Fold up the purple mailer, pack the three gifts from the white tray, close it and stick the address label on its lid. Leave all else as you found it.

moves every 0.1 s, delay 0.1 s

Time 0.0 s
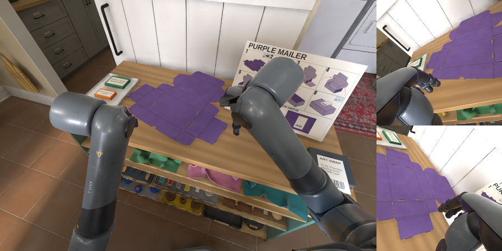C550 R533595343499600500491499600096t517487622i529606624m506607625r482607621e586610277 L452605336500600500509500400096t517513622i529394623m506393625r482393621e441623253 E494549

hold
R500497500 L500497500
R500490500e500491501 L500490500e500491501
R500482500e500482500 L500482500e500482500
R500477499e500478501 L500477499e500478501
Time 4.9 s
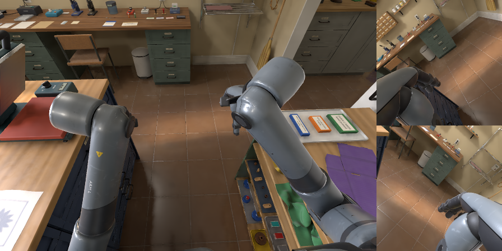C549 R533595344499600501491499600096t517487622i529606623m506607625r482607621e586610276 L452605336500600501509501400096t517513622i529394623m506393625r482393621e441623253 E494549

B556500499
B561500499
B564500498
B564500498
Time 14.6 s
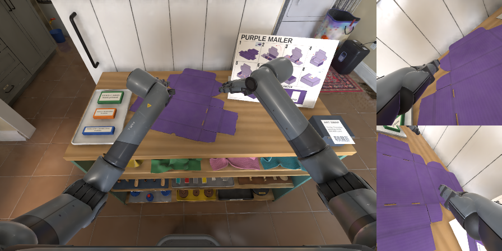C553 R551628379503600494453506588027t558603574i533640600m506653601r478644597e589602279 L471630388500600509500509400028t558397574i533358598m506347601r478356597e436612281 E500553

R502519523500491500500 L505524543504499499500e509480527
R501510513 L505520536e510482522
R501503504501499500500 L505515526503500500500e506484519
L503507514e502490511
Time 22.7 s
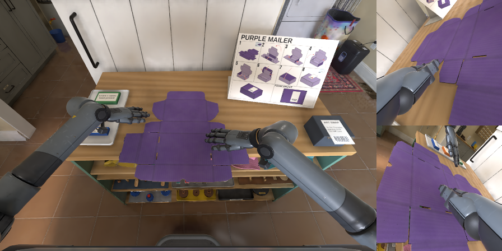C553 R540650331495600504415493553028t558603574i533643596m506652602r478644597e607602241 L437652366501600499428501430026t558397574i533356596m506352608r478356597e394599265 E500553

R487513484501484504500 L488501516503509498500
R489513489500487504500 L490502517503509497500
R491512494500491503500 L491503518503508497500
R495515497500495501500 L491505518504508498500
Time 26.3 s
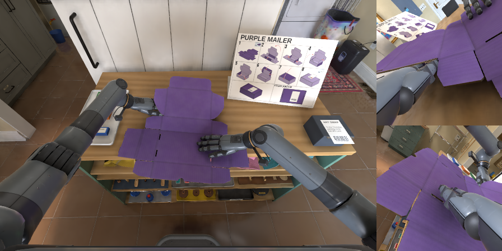C553 R536664337485599505404484524031t558603574i534644594m506656597r478646595e603604253 L459661390516598512405519474026t558397574i533358597m506350606r478356597e421595297 E500553

Ri500497503m500495504
R500508498i500497503m500496504 L501499500t500499499i500499499
Ri500497503m500494506 L507497499497504500500
Ri499496505m500494507r501495505 L513496496494508501500
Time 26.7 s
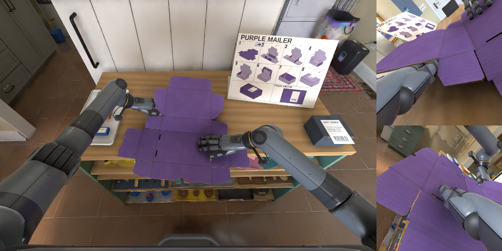C553 R536664337485599505404484524031t558603574i534645593m506657595r478647594e603604253 L459661390516598512405519474027t558397574i533357596m506350606r478356597e421595296 E500553

R501508498i499496505m500493508r501495506 L521491490491510502500
Rm500493508 L524488482488509503500t502501500m500501500
R501508497i499495506m500493508r501496505 L519483475489507505500t507502500m500497496
Rm500493509 L508481472490503506500t504502500m500496495e479505488
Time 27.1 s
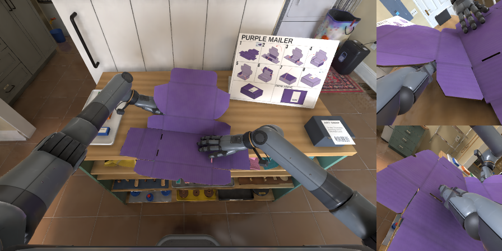C553 R536664337484599505404484524030t558603574i534644594m506655596r478646595e604604252 L465657385515599497402514484025t554395574i533357596m506351606r478356597e425592301 E500553

L501486471487502503500t505502500
Ri499495506m500492510r501495506 L499492471485502499500
Rr501495506 L499493470490501499500
Rm500492510 L498493468t505502500
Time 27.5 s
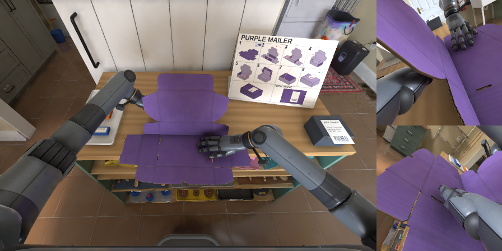C553 R535664337485599505404484523029t558603574i533643596m506655598r478645596e604604253 L467651372510597479401507486026t556396574i533357596m506350606r478356597e419593298 E500553

L496498465m500501500
Rr501495505 L496504466499501499500t507502500m500497496
Ri499495505m500491511r501495505 L498510474t507503499
Rm500490512 L499512485t507502499
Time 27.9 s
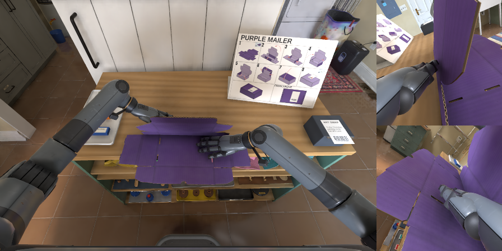C553 R535664337485599505404484523029t558603574i533643596m506655599r478644597e604604253 L465650357510596476401507485025t556396574i533357596m506352608r478356597e408599286 E500553

Rm500489512 L499508494t504501500
Rm500491510 L499505498t501500500
Rm500489511 Lt503502500m500501500
Rm500490510 L500503502t506503500m500497496
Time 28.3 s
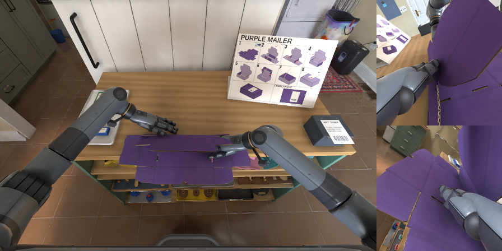C553 R535664337484599505404484523029t558603574i533643596m506655599r478644597e603604253 L465652353511596475401508485026t558396573i533357596m506350606r478356597e406601282 E500553

Rm500490511 L501496515t503502500m500496495
Rm500488513 L502490528t501501501
Rm500488513 L504493537t503502501
Ri499495505m500488512r500496503 L504502539501500500500t499500500
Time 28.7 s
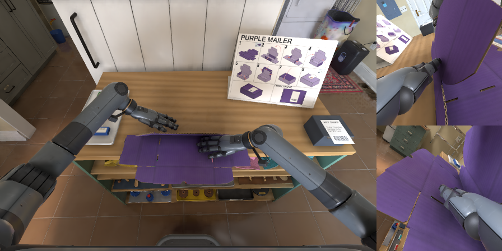C553 R535664337485599505404484523029t558603574i533642597m506655600r478644598e604604253 L465650359511596475401507486028t561398574i533357596m506350606r478356597e409598287 E500553

Ri499496505m500489511 L499510537503499500500t502501500m500501500
L492515533507498500500t502501499m500497496
Rm500487513r501495505 L485515526512497498500
Rr500496504 L479513520516496497500t503501500
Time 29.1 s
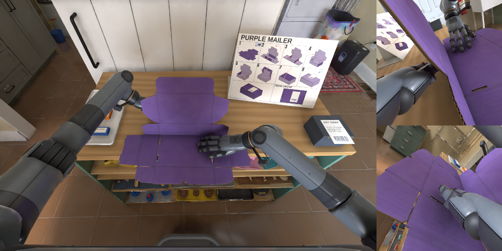C553 R535664337484599505404484523029t558603574i533642597m506654600r478643597e603604253 L465653374512597479402509485027t561398574i533357596m506352608r478356597e420593298 E500553

Ri499496504m500486513 L468508516512496499500t498499500
Rm500486513 L458502514506496501500
Rm500486513r500497504 L453498512504497502500t495498500m500501500
Ri500497503 L453497508503498502500m500497496
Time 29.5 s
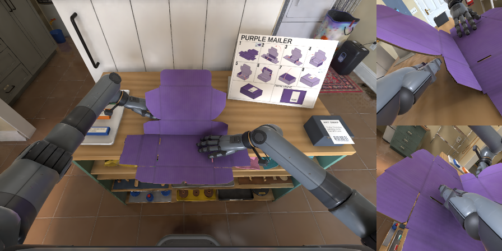C553 R535664337485599505404484523028t558603574i533642598m506653600r478642598e604604253 L452655382515599496403514481028t561398574i533357596m506350606r478356597e417593297 E500553

L453493503503498502500
Ri500498502m500486514r500498503 L454490496503499503500
Rr500498502 L460486486502501505500e469497478
Rr500499501 L468482476501502507500
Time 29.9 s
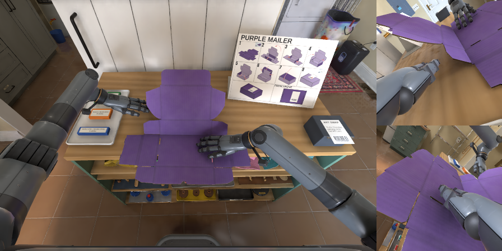C553 R535664337484599505404484523028t558603574i533642597m506653600r478643599e603604253 L431652383512599501403512479027t558397574i533357596m506351606r478356597e410589295 E500553

L480478468500504509500
Ri500498502r500499501 L492476463498505510500
Rm500485515 L501476461497506510500
Rm500484515r500499501 L505478462496506510500
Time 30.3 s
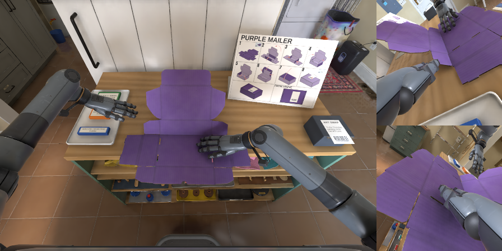C553 R535664337485599505404484523028t558603574i533642597m506654600r478643598e604604253 L420642370499600502401499484027t558397574i533357596m506351606r478356597e394589281 E500553

L506482469496505508500
Rm500484515 L506488479497504505500
Ri500498503m500484515 L504494490
hold
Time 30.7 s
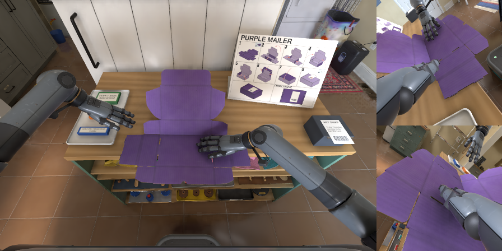C553 R535664337485599505404484523028t558603574i533642597m506654600r478643598e603604253 L422634355487599500401487492027t558397574i533357596m506351606r478356597e386586271 E500553

Rm500483515r500500501 L500501502499500500500
Ri500498502
Ri500499501m500483516
Rr500498503
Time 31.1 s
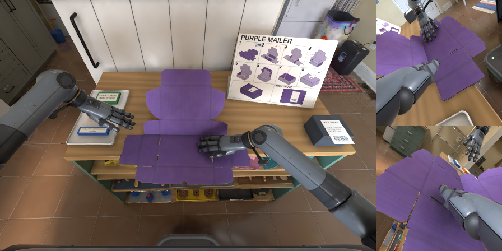C553 R535664337484599505404484523028t558603574i533642597m506654600r478644597e603604253 L422634354486599499401486493027t558397574i533357596m506350606r478356597e385585270 E500553

R504510500m500483516r500497504 L501501503
Rr500499500 L501501504
Rm500482516r500500499
Rm500482517r500498502
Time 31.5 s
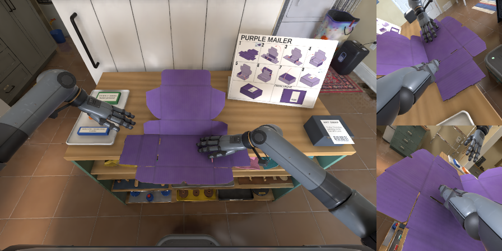C553 R535664337485599505404484523028t558603574i533643597m506654600r478644598e603604253 L422634354486599499401486493027t558397574i533357596m506350606r478356597e386585271 E500553

Rr501500500
hold
Rm500481517 L505501500500500501500
L514499496500501504500
L524498491500501507500
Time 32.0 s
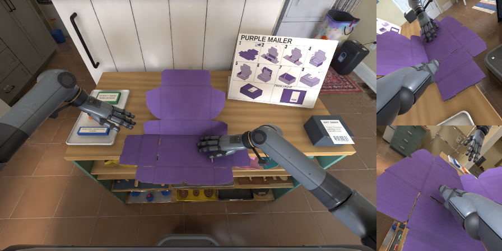C553 R535664337484599505404484523028t558603574i533643597m506654600r478644597e603604253 L423634354486599499401486493027t558397574i533357596m506350606r478356597e386585271 E500553

Rm500481517 L534497489500502509500m500501500
L540498489500502509500m500497496
Ri500499501 L542498491499501508500m500496495
Rm500480517 L542501493498501508500
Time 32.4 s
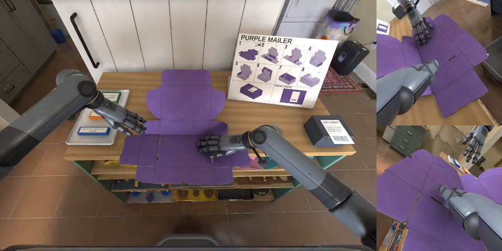C553 R535664337484599505404484523028t558603574i533642597m506654601r478644597e603604253 L436632349474596500404474495026t558397574i533357596m506352608r478356597e387586272 E500553

L542503497497501507500
Ri500499500 L542507500496501505500
L540512502496500504500
L538517504495500503500m500501500
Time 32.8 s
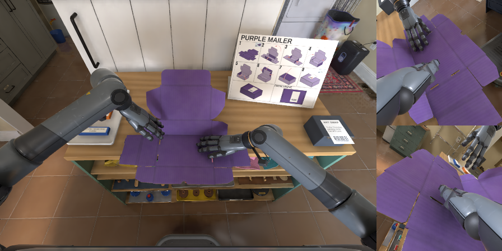C553 R535664337484599505404484523028t558603574i533642597m506653601r478644597e603604253 L454633346463593497407463498027t558397574i533357596m506350606r478356597e394589281 E500553

Ri500498502m500480518 L537520507494500502500m500497496
Ri500499502 L529522507495500501500
L515523504
Ri500498502 L504522501
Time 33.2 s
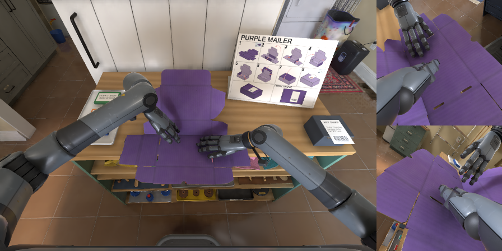C553 R535664337484599505404484523028t558603574i533642596m506654600r478644597e603604253 L468641347459591490409459500027t558397574i533357596m506351607r478356597e406593290 E500553

Ri500499501m500479519 L499520501
R504503500 L499517502
R504490500m500479518 L500517501m500497496
R504485501i500501500 L500517501499499503500
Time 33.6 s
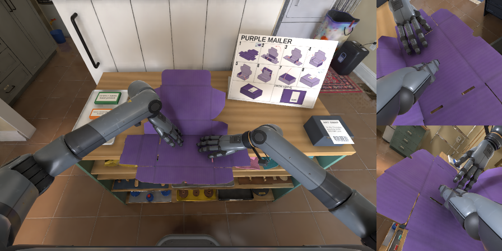C553 R535663337485599505404484523027t558603574i533642597m506652603r478644597e604604254 L470648348462592491408462501028t558397574i533357596m506349604r478356597e408595290 E500553

R505493502i500501499m500484512 Lm500498496
Rm500491506 L501512500m500503503
R502502501m500495503 Lm500501500
Rm500498502 Lm500504503
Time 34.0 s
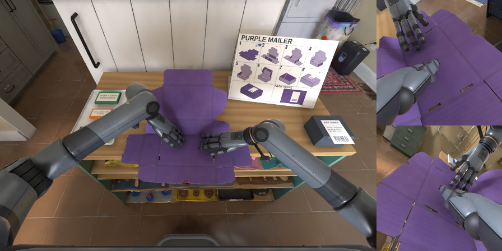C553 R536658337488599503404488524020t558603574i533642597m506637616r478644597e605602254 L470650348465593491406465500029t558397574i533357596m506346600r478356597e407596288 E500553

R503501496m500499501 Lm500501499
R503498484499501499500m500502499 Lm500504502
R503494471500502500500m500504497 Lm500501498
R501491459500502500500m500506495
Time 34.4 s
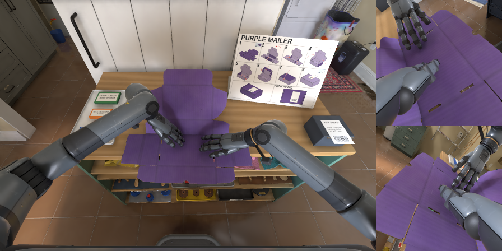C553 R537657333489599503404489525020t558603574i533642596m506637616r478644597e607602251 L470650348466594491406466500030t558397574i533357596m506345599r478356597e407596288 E500553

R500493452500501500500m500510491 L499509499m500504502
R499497450500500501500m500509492 Lm500502502
R498501451499499501500m500508492 Lm500502504
R497503451499497501500m500505494e505485462 Lm500503505
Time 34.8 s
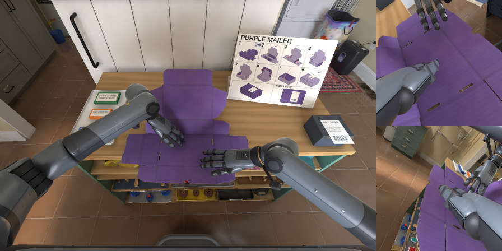C553 R536654313488599504405488527025t558603574i533643596m506648607r478644597e613596233 L470650348465593491406465500030t558397574i533357596m506345595r478355596e407596288 E500553

R494506452500496501500m500503496e501487465 Lm500503506r500501500
R488511454500495501500e499491470 Lm500504507
R484520463e493501478 Lm500505507r500501501
R483534479499500500500e484515486 Lm500505507r500502502
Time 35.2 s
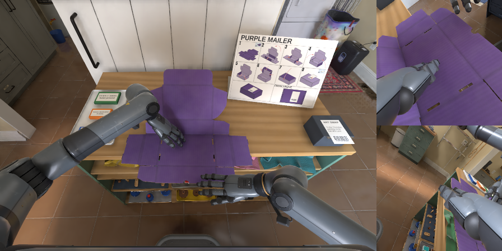C553 R532656291487599504403486522028t558603574i533643596m506652602r478644597e613590218 L470650348465593491406465500030t558397574i533357596m506344596r478355596e407596288 E500553

R480538497499504500500e476527493 Lm500507509
R475526516500508500500e470534500 Lm500508509r500502502
R476507521500509500500e473528501 Lm500507509r500500501
R486488510500507500500e485512494 Lm500508509
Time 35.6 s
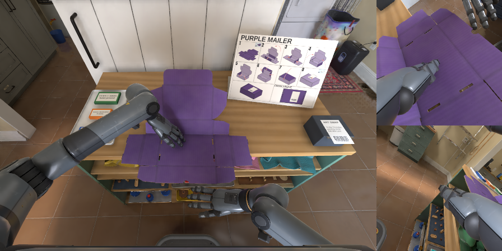C553 R523669288487599504405486527028t558603574i533643596m506653602r478644597e603601214 L470650348465593491406465500030t558397574i533357596m506344597r478357597e407596288 E500553

R495476504500504500500r500501499e496500491 Lm500507509r500500501
R499472504500502501500r500502497 Lm500508510
R500473509r500503496 Lm500509511
R501475515r500504495 Lm500508510r500500499
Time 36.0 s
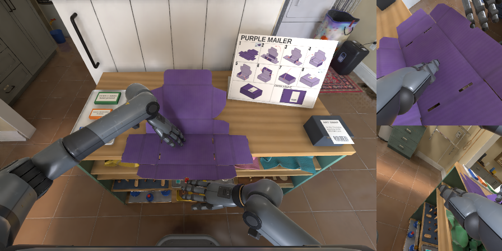C553 R519662290487599505407486533028t558603574i533643596m506653602r478641600e600603212 L470650348465593491406465499030t558397574i533357596m506344597r478356598e407596288 E500553

R501477521r500504496 Lm500509511
R501481526r500504496 Lm500510512
R501485528r500504496 Lm500510511
R501491530r499505494
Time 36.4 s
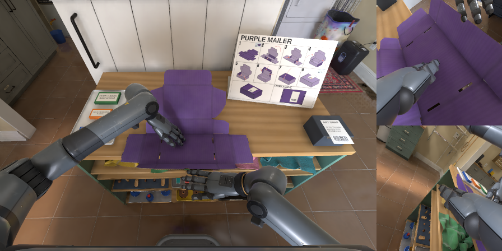C553 R519653297487599505407486533028t558603574i533643596m506653602r478642599e601604218 L470650348466594491406466499030t558397574i533357596m506344598r478356597e407596288 E500553

R501494530498501499500e496510527 Lm500510511
R502494528493501497500e495510533 Lm500511512
R502494524491501496500r499505493 Lm500512513
R502497520492501497500 Lm500513513
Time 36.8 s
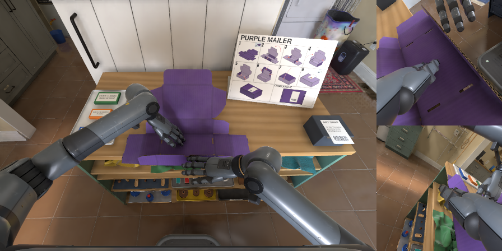C553 R519650307490599500406490533028t558603574i533643596m506653602r478644597e600608231 L470650348466593491406465499030t558397574i533357596m506345598r478356597e407596288 E500553

R502501516494501498500 Lm500513514
R501502513495501498500r500503497 Lm500514514
R501502510r500501500
Rr500502498 Lm500514514
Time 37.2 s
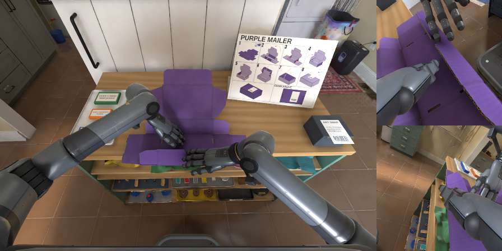C553 R520650313494599490406497533028t558603574i533643596m506653602r478647593e599609241 L470650348466594491406465499029t558397574i533357596m506345600r478356597e407596288 E500553

R503501499500501500500r500497504 L496510498
R507498489503501501500 Lm500514514
R510497482505501502500r501495506
R514499479506501503500 L497510498m500515514
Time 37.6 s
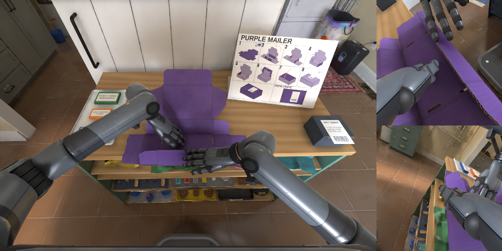C553 R521649311492599493406495533028t558603574i533643596m506653602r477650590e600609238 L471650348466594491406466499029t558397574i533357596m506346600r478356597e407596287 E500553

R516502480506501503500r501495506 Lm500516515
R516506482506501503500
R520508483504501502500r500498503
R530509480501501500500e511475466
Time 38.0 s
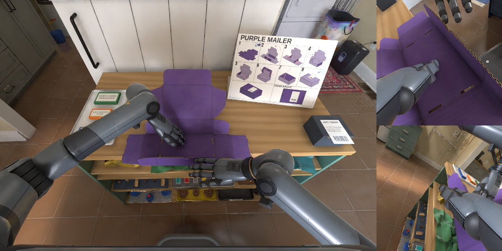C553 R526650303488599503407487533028t558603574i533643596m506653602r478644597e605602222 L471650348466594491406466499029t558397574i533357596m506347601r478356597e407596288 E500553

R538509479500501498500e513470468
R542508482499501497500r500500499e514467475 L495510498m500515514
R544506487498501497500r500501499e513468481
R546504493498502497500
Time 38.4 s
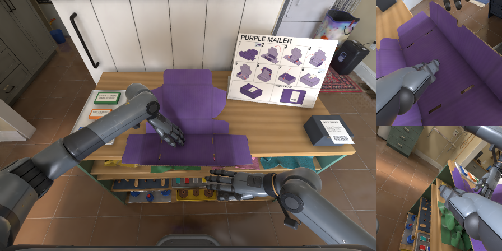C553 R542653294489599505407488535028t558603574i533643596m506653602r478643599e610589209 L471650348466594491406466499029t558397574i533357596m506347601r478356597e407596288 E500553

R542503497r500501499
R533502500499501498500
R522501502 Lm500515515
R510500503499500498500
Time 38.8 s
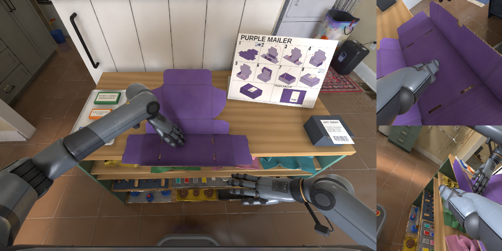C553 R560654291492600504408491537028t558603574i533643596m506653602r478644597e613579204 L471650348466594491406466499029t558397574i533357596m506347601r478356597e407596288 E500553

R502500502499500499500 L495511498
hold
Lm500514514
hold
Lm500514513
R500501503 Lm500514513
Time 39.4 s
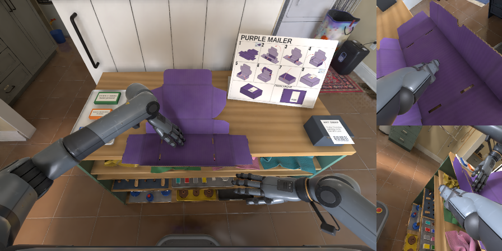C553 R563654291493600503408493537028t558603574i533643596m506653602r478644597e614578204 L471650348466594491406466499029t558397574i533357596m506346601r478356597e407596288 E500553

R500502503
Lm500515514
Lm500516514
hold
